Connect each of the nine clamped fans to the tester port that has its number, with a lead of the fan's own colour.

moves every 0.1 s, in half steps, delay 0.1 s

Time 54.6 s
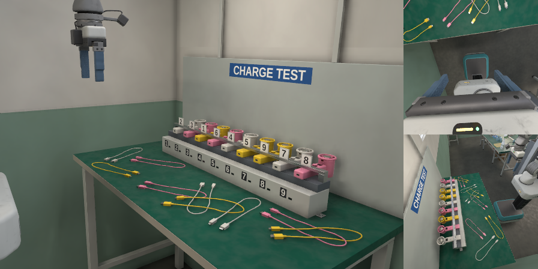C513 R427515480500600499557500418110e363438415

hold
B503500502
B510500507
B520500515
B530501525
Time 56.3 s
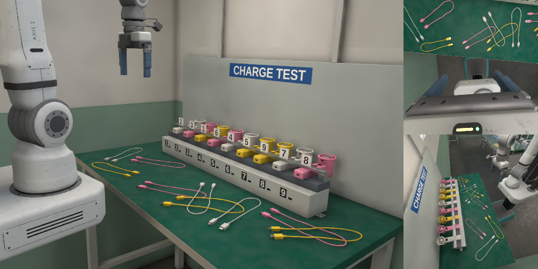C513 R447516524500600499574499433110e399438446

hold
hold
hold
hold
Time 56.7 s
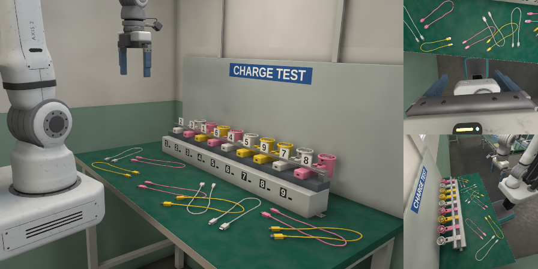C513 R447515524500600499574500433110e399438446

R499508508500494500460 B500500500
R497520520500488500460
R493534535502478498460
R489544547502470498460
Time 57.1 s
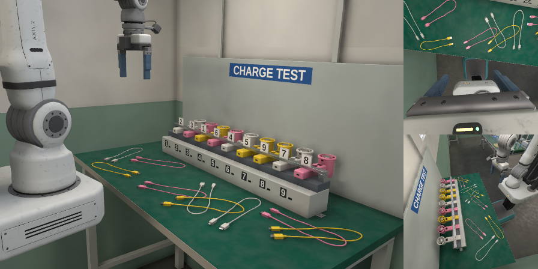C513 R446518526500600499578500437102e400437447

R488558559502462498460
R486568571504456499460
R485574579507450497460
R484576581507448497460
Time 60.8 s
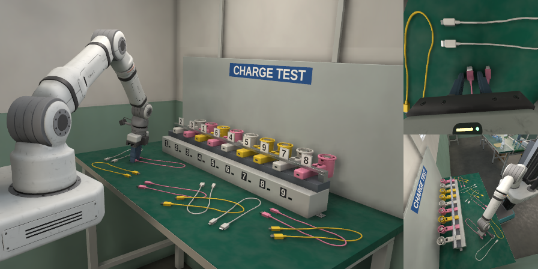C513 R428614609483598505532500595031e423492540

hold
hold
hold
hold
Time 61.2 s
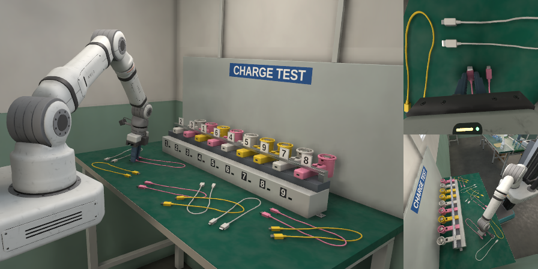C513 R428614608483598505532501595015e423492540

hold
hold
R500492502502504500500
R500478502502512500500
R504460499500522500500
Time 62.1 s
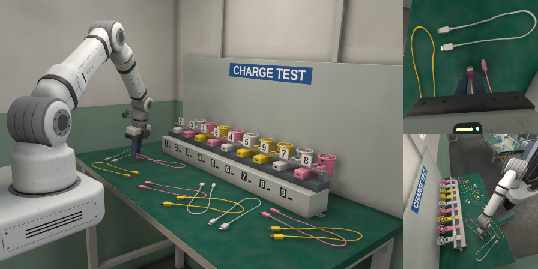C513 R430605608485598510553500585015e423484536

R559498482500562500500
R559500482500564500500
R557498480500564500500
R559496482498564500500
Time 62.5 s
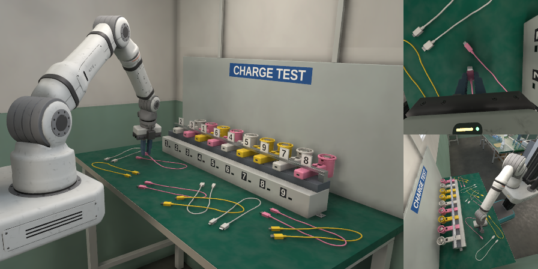C513 R442605604491598515584500554015e428481532

R557498482498562500500
R559498480500564500500
R559498480500564500500
R559498480500564500500
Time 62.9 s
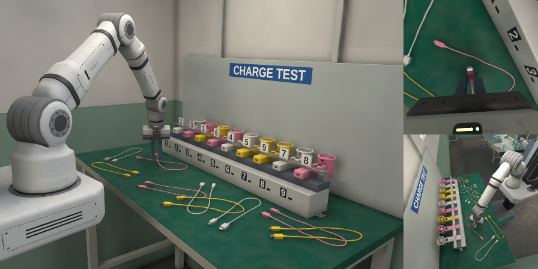C513 R454604600498599517599500511015e432480530

R557500482500562500500
R557498482500564500500
R557498482500564500500
R557498482500562500500
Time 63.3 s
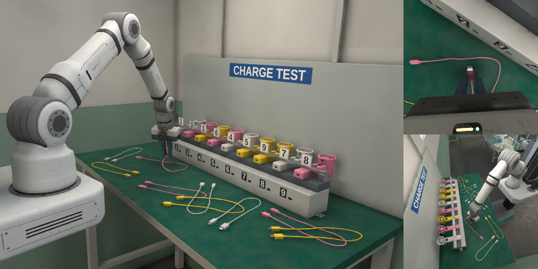C513 R465604597505599516596500471015e436479528

R555500484500560500500
R548500493500552500500
R540502502500540500500
R529502508500528500500
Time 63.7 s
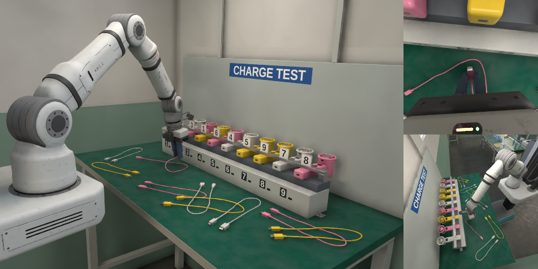C513 R478604593512599512572500430015e441481527

R519502509500518500500
R509500507
R504500503500502500500
hold
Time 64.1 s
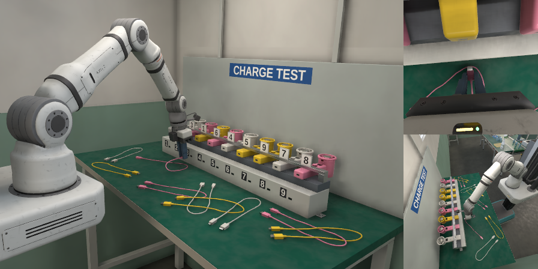C513 R482604595513599510561500421015e442484528

hold
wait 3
R503500505
R507500509
R509502509498500502500
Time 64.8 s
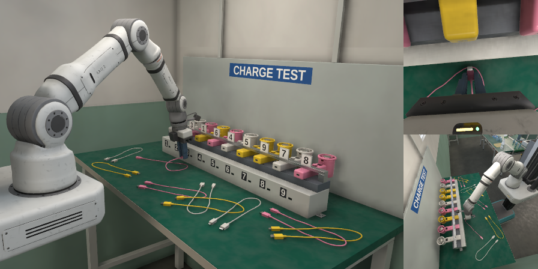C513 R483604595513599510561500421015e443484528

R509502507
R509500507
R509500507
R509498507
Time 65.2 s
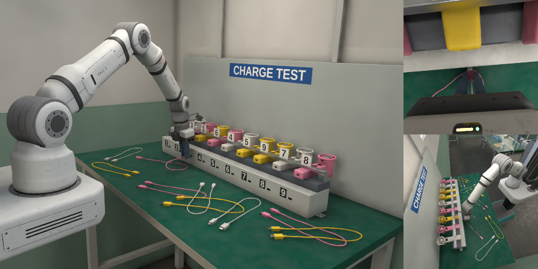C513 R484605597512599509561500421015e444486529

R509500505502500498500
R513498510
R516498512503500496500
R520498517
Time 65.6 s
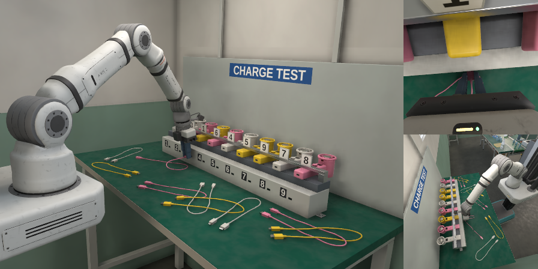C513 R486605598512599509561500421015e445488530

R522498517505500495500
R518498515
hold
hold
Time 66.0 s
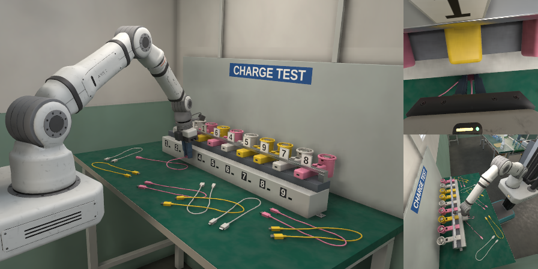C513 R487605599513599509560499420015e445489530

R511498508503500496500
R505498505502500498500
R502498500
R498498498500500500500
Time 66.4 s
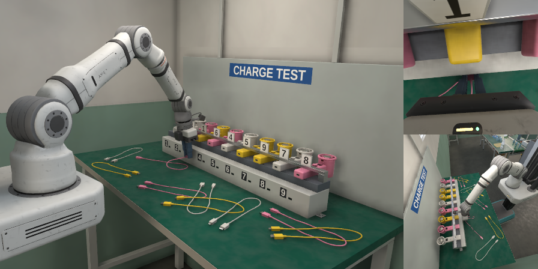C513 R487605599513599509560499420015e445489530

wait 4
R498498498500500500515
hold
hold
hold
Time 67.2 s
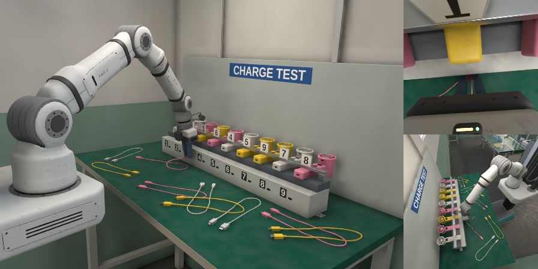C513 R487605599513599509560500420015e445488530

hold
hold
hold
hold
R498492500
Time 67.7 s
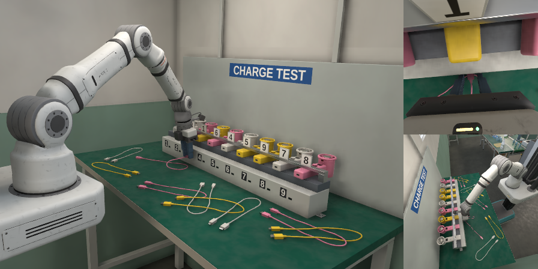C513 R487605599513599509560500420030e445488530

R496478497
R486468496500490500500
R474472496500474500500
R464482501500458500500
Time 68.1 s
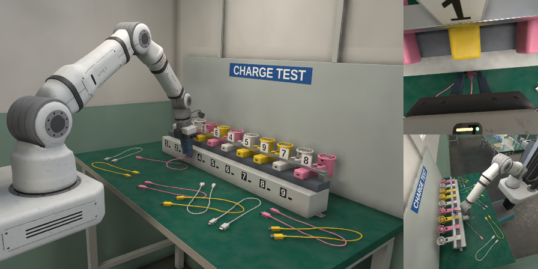C513 R486601599512599509562500422030e444485529

R455494504500446500500
R451500505500438500500
R449502505500436500500
R449500505500434500500
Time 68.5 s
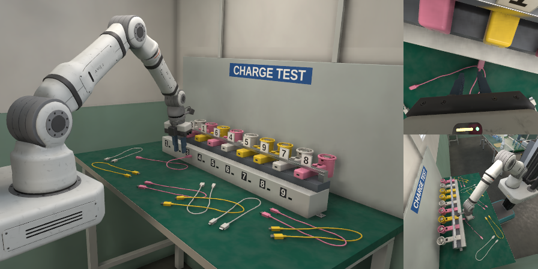C513 R477599599508599513586500449030e440481527

R449500505500434498500
R447502504500434500500
R447502504500434500500
R449502505500436500500
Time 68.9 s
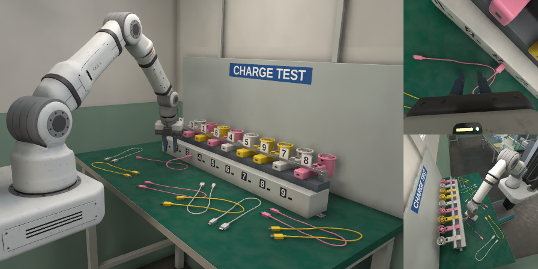C513 R466599600502599516600499494030e437479528

R449502505500436500500
R447502504500434500500
R449502505502434500500
R449502503500434500500
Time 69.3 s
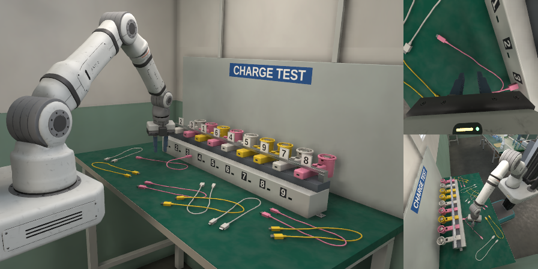C513 R455600601494599515592500540030e433479529

R449502505500434500500
R449502505500434500500
R447502504500434500500
R447500504500436500500
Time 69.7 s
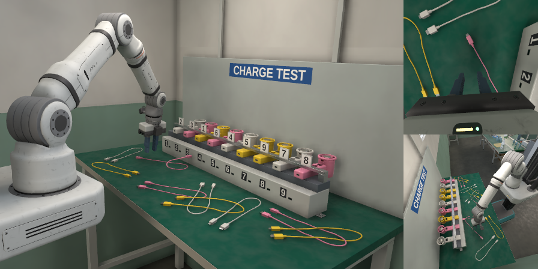C513 R445600602488599511563500577030e430480531

R449500505500436500500
R449502505500436500500
R449502505500434500500
R447502504500434500500
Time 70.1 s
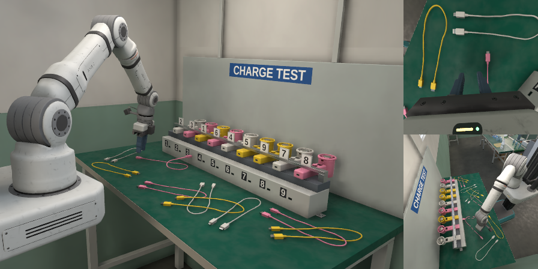C513 R435601603484599505527500596030e425482533

R447502503500434500500
R449502503500436500500
R449500505500436500500
R449502505500436500500
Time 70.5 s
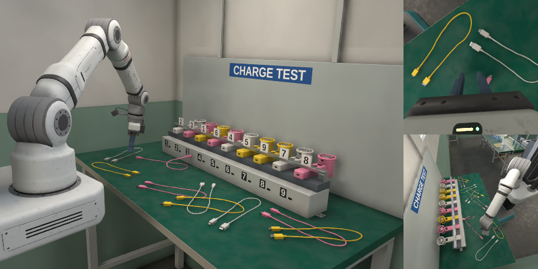C513 R423601604484599496474500597030e419484536

R447502504500436500500
R449502505500436500500
R449502505500436500500
R459506504500440500500
